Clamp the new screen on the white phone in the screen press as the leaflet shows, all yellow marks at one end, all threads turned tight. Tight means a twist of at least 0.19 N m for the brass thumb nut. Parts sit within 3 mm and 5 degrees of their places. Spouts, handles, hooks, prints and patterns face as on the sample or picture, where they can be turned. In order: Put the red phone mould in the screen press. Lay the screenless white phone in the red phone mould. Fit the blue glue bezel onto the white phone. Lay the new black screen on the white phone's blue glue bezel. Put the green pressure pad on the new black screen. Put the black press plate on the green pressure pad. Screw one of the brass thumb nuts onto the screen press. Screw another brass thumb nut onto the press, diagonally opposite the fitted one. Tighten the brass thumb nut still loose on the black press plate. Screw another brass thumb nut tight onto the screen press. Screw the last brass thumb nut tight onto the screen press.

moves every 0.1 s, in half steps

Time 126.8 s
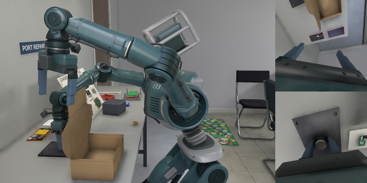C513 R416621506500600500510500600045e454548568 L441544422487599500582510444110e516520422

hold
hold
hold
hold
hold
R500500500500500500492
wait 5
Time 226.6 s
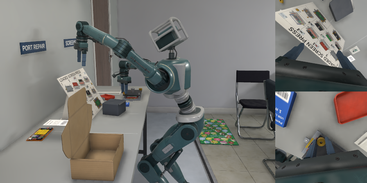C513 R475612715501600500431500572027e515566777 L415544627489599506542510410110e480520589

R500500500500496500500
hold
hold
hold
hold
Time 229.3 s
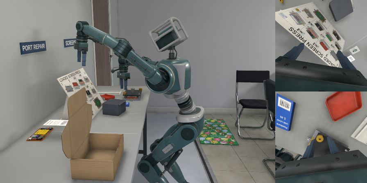C513 R473603716500600500442500582041e515561777 L415544627489599506542510410110e480520589

R419472555500510500500
R403494565500510500500
R399504566501510501500
R396508566500512503500
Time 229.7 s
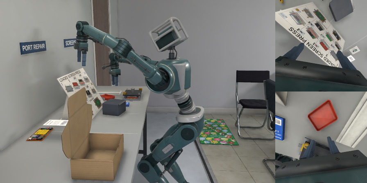C513 R454599729501600500449501586041e512559773 L415544627489599506542510410110e480520589

R400510565500510503500
R413510558501508501500
R430508546501506501500
R452504532
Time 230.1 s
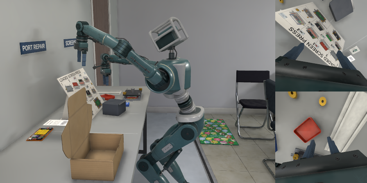C513 R436601741501600499454501589041e506558764 L415544627489599506542510410110e480520589

R471502519
R486502509
hold
hold
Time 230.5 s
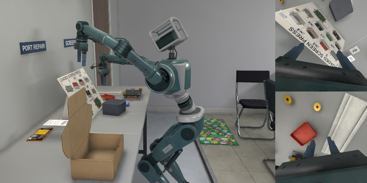C513 R432601743500600500454500589041e505558761 L415544627489599506542510410110e480520589

hold
B501500505
B504501518
R499500499 B508503536
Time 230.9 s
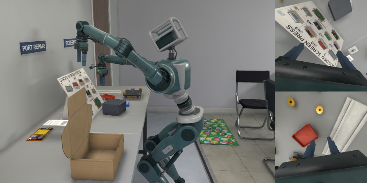C513 R429601739499600500451500587041e502558760 L416544623488599506545510411110e481520587

B512505551
B514506560
B514506563
B513505557
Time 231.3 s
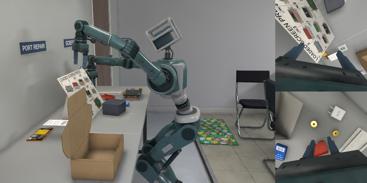C513 R413602714500600500437500578041e482558747 L420544597488599504559510420110e490520574

B510503545
B506502528
hold
hold
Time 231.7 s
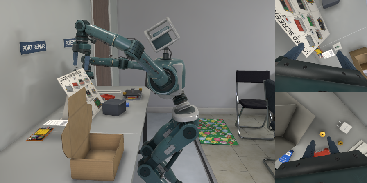C513 R408601703500600500432500573041e472558739 L423544587487599503565511425110e496520568

hold
hold
hold
R500504506
R502510510500498500500
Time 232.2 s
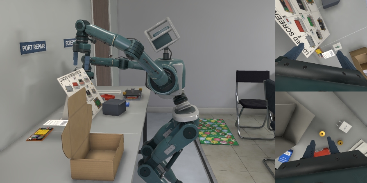C513 R408602704500600500432500573041e473558740 L423544587488599503565510424110e496520568

R500526508500488500500
R501538504500476500500
R500544503501466499500
R500540500500464500500
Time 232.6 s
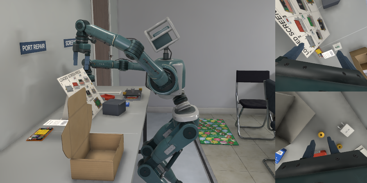C513 R408609705500600500421500562041e473562742 L423544587488599503565510424110e496520568

R499534499500476500500
R500526500
R500514500
hold
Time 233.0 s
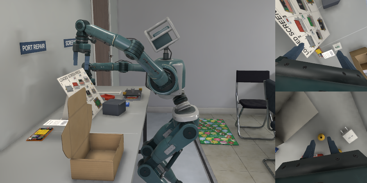C513 R408614705500600500415500553041e473565743 L423544587488599503565510424110e496520568

R500500500
hold
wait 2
R500510500
R500522500
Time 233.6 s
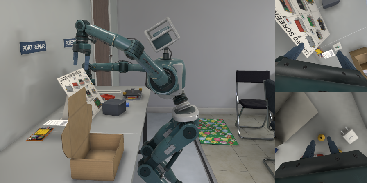C513 R408616705500600500415500553041e473565743 L423544587488599503565510424110e496520568

R499534499
R499538499
R500532500
R500522500
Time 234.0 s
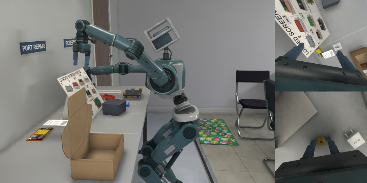C513 R408622705500600500415500553041e473569743 L423544587488599503565510424110e496520568

hold
R500504500
hold
R500500500500500500478
hold
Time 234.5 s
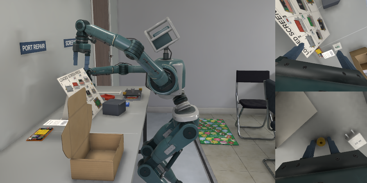C513 R408623705500600500415500553038e473569743 L423544587488599503565510424110e496520568

hold
hold
hold
hold
R500500500500500500491
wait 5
R500486500
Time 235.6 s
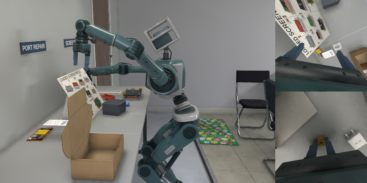C513 R408623705500600500415500553026e473569743 L423544587488599503565510424110e496520568

R500466500
R500436500
R501412504
R512398520
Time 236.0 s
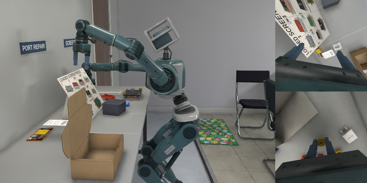C513 R408611705500600500415500553026e473563743 L423544587488599503565510424110e496520568

R523402539
R539426566
R556458586
R575482590501492499500
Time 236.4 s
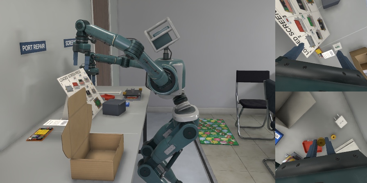C513 R415596718499600500415500553026e478556757 L423544587488599503565510424110e496520568

R586492581501480499500
R581498563501454499500
R571502550501430499500e556494571
R561504540500416497500e550492557
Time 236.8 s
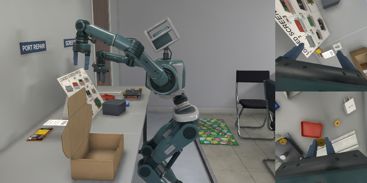C513 R430594731499600500405499532026e490557776 L423544587488599503565510424110e496520568

R554502536500412497500
R551502530501412499500
R548504528500414500500
R548502525500414500500
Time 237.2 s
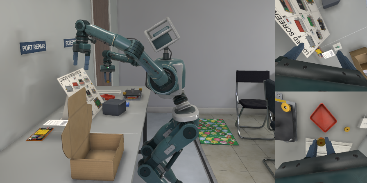C513 R443595739500600500407500463026e499558786 L423544587488599503565510424110e496520568

R548502525501414499500
R547502521501414499500
R548502519501414499500
R550502518501414499500e541500526
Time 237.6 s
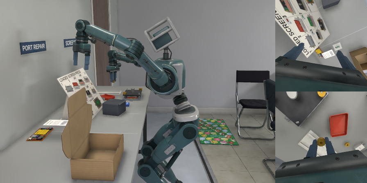C513 R453595743500600500447500415026e507561792 L423544587488599503565510424110e496520568

R551502516500414500500e543502525
R554504516500414500500e546506525
R557504516501416499500
R558506515501416499500
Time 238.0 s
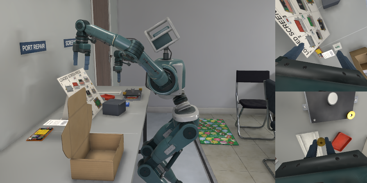C513 R465596747500600500507500400026e516562797 L423544587488599503565510424110e496520568

R561508515500420500500
R560512513500432500500
R552516509501448499500
R535518504501470499500
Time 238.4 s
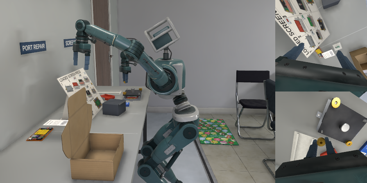C513 R477598750500600500554500416026e527564802 L423544587488599503565510424110e496520568

R516518501500490500500
R504512499
hold
R500500500
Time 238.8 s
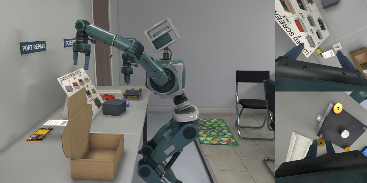C513 R479601750500600500558500419026e529565802 L423544587488599503565510424110e496520568

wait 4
R500502500
R499506501
R497508500
R499510499
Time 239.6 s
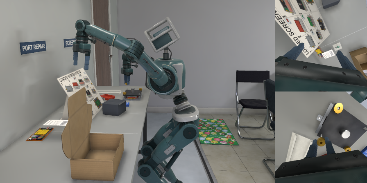C513 R479602750500600500558500418026e529565802 L423544587488599503565510424110e496520568

R500512500
R500512500
R500510500
R500510500
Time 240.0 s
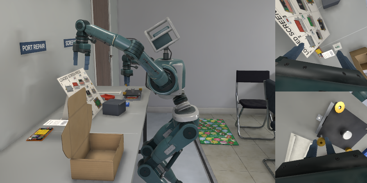C513 R479604750500600500558500418026e530566803 L423544587488599503565510424110e496520568

R500512500
R500512500
R500512500
R500510500
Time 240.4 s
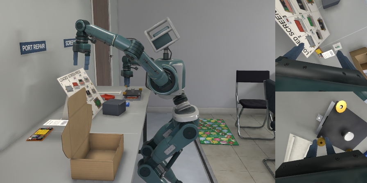C513 R479607750500600500558500418026e530566803 L423544587488599503565510424110e496520568

R500510500
R500512500
R500512500
R500510500
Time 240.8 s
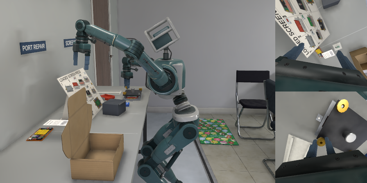C513 R479609750500600500558500418026e531567803 L423544587488599503565510424110e496520568

R500512500
R500516500
R500500500
hold
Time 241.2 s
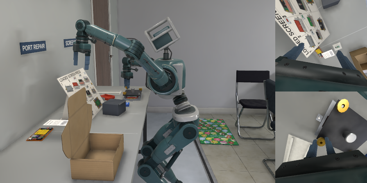C513 R479609750500600500558500418026e531567803 L423544587487599503565510424110e496520568

hold
hold
hold
hold
hold
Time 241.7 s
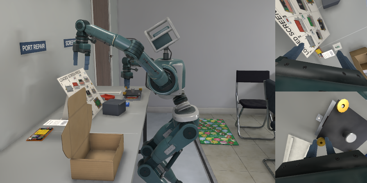C513 R479609750500600500558500418026e530567803 L423544587488599503565510424110e496520568

R503498500500498500500
hold
hold
R500500500
R500504500
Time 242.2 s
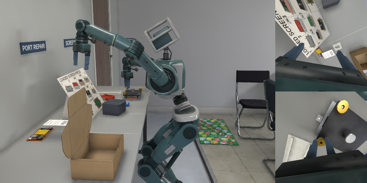C513 R479609750500600500559500419026e531567803 L423544587488599503565510424110e496520568

R500508500
R500510500
R500510500
R500512500
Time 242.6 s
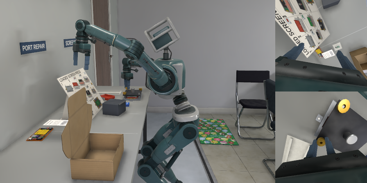C513 R479611750500600500559500419026e531568803 L423544587488599503565510424110e496520568

R500510500
R500508500
R500510500
R500500500
hold
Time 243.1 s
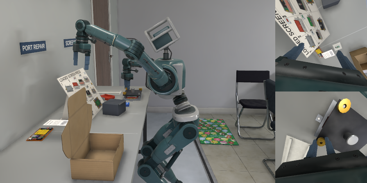C513 R479612750500600500559500419026e531568803 L423544587488599503565510424110e496520568

hold
hold
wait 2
R500500500500546500500
R500500500500594500500
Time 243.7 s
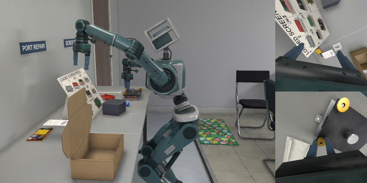C513 R479612750500600500556500417026e531568803 L423544587488599503565510424110e496520568

R500500500500612500500
R500500500500614500500
R500500500500616500500
R500500500499616501500
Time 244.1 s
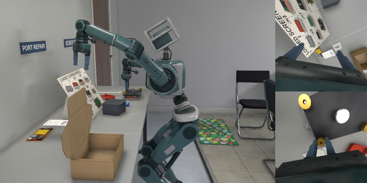C513 R479612750500600501468501405026e530568803 L423544587488599503565510424110e496520568

R500500500499614501500e503494503
R500500500499614501500
R500500500499614501500
R501500501499616501500
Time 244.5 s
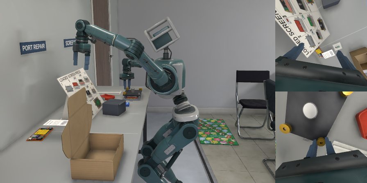C513 R479612749501600501408501460026e530568803 L423544587488599503565510424110e496520568

R501500501499616501500
R501500501499614501500
R501500501500614503500e507494501 Le501500501
R501500501500614503500
